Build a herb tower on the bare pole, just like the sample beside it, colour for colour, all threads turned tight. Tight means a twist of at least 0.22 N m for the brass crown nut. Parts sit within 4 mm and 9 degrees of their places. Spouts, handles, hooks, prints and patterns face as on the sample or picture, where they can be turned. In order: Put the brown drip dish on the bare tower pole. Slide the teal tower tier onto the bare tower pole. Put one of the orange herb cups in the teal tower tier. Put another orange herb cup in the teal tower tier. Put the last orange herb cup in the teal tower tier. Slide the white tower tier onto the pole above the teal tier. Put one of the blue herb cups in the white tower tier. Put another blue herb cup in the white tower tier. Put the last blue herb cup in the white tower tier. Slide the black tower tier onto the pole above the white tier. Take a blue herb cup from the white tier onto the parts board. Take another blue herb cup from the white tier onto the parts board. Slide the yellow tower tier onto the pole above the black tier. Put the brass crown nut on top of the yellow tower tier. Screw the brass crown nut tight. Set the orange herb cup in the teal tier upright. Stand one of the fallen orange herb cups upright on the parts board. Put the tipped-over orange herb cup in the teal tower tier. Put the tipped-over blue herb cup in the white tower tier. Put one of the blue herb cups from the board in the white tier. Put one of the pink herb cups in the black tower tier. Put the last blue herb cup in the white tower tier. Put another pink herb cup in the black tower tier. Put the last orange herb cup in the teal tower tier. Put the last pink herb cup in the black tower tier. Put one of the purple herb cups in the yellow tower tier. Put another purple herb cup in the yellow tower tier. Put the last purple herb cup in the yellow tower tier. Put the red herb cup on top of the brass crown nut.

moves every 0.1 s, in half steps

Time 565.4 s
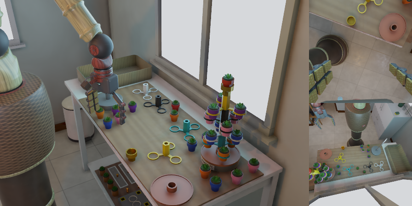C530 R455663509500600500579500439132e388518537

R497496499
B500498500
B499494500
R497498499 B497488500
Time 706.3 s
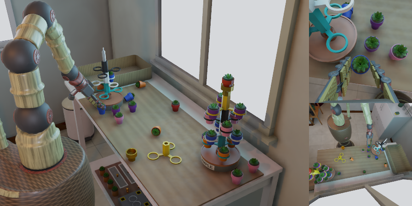C530 R419725639539586533564500423046e391581555

R501502497
R499510498
R499516498
R499518498499500498500
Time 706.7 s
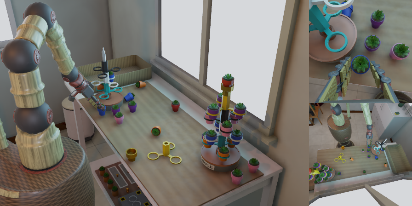C530 R419728639539586533564500423046e391583557

R501514497
R500510496500500500518
R500504496
hold
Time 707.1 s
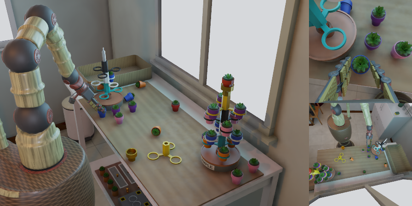C530 R419731639540586532564499423047e391585558

hold
hold
hold
hold
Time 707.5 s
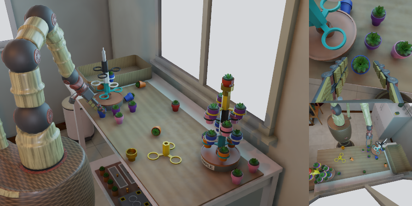C530 R419731639540586532564499423065e391585558

hold
R500482496
R501466493498500501500
R508438485497498504500
R520420477493494508500
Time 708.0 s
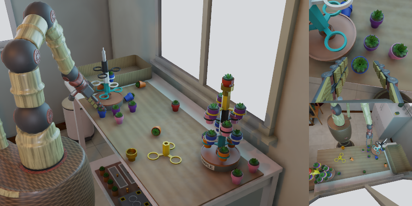C530 R420725638539587531565499424065e391580555

R536402473490492512500
R548400472487490515503
R557402470486490516500
R557404470483490515500
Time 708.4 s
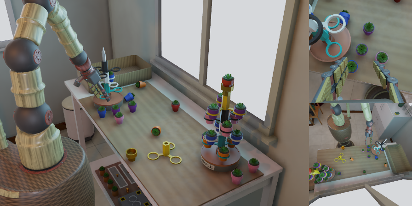C530 R428706633528592527570500429065e397562547

R558402469483488515500
R559394466481488516500
R563388465481488516500
R565384464481486516500
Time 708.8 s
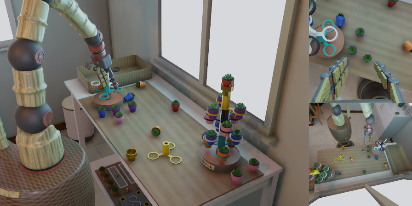C530 R440685627516597518576499435068e402553536

R567384465479486517500
R567384465478486515500
R567386465478486515500
R566386463478486513500
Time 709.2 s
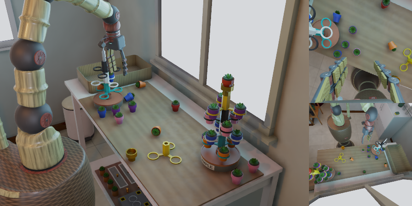C530 R453662620504600506583500444068e406551532

R568390462479488512500
R566406463481490511500
R559430466484492508500
R547458473
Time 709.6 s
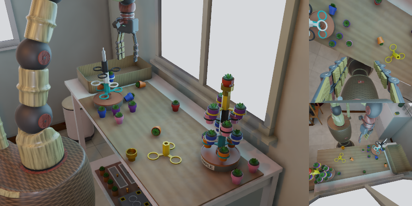C530 R466644614496600493587500450068e412552533

R531480481
R514492487498500501500
R504496494
hold
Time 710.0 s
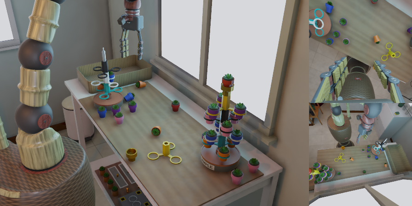C530 R470641612495600492587500451068e414552534

hold
B501501500
B503506500
B507515500
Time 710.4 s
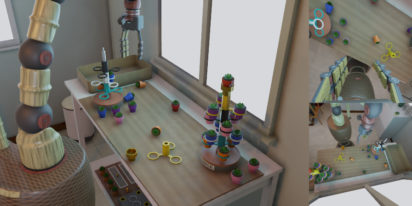C530 R470641612495600491587500451068e413552535

B512525500
R495498504 B517534501
B521541501
B524548501
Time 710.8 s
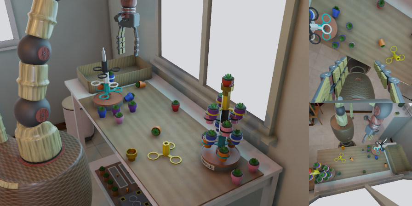C530 R464642625495600491587500451068e408552548

B527555501
B529560501
B531563501
B532565501
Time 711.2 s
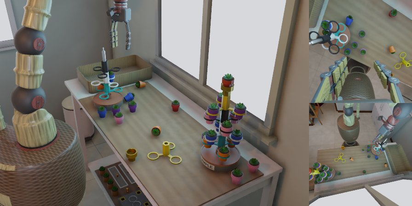C530 R452641649495600491587500451068e396552571

B533566501
B532565501
B531563501
B529560501
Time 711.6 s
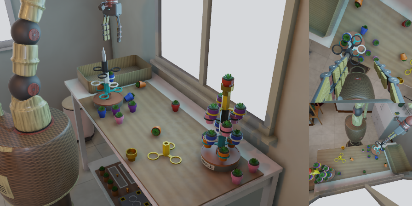C530 R438642676495599491587500451068e382552597

B527555501
B525549501
B521542501
B517534501
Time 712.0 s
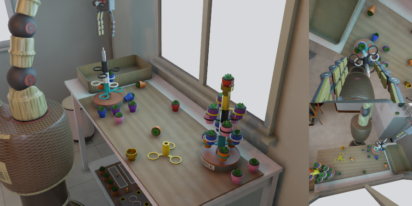C530 R428641697496599491587500452068e372552618

B512525500
B508516500
hold
hold
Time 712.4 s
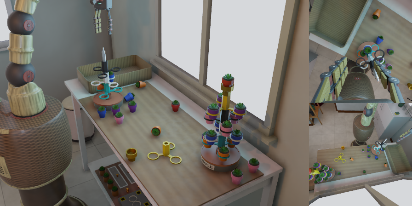C530 R424641704496599491588500452068e368552625

hold
hold
hold
R498512501496498502500
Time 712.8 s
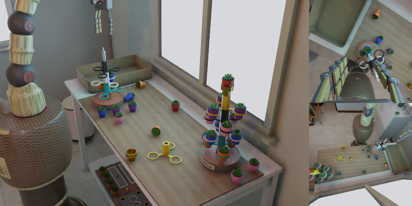C530 R424641704495600491588500452068e369552625

R503528496493496504500
R504558494487492506500
R506582495482488509500
R505610496477484511500
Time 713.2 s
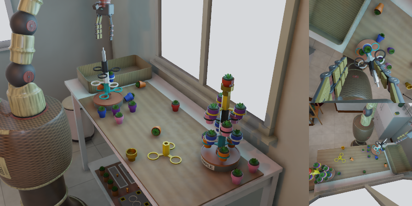C530 R425652704492598482590499456068e373556632

R507622496473482513495
R506630495470482512500
R508626494472482511500
R512612492475484508500
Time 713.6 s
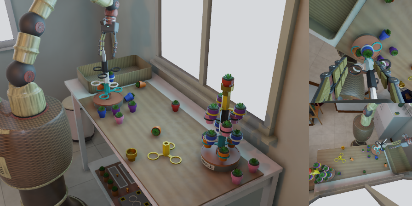C530 R426678704487591461595500468067e384570650

R517590489480486505500
R522554487488492503500
R526526485
R519506489
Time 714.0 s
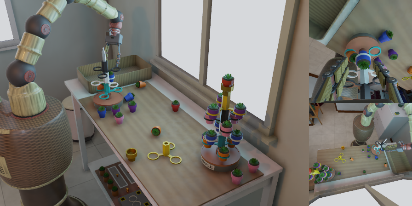C530 R431692702487586451597500474063e390580658

hold
hold
hold
hold
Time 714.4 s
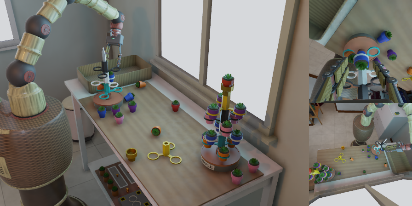C530 R431692702487587452597500474063e390581658

hold
R498504487
R496514478500498500500
R494526465
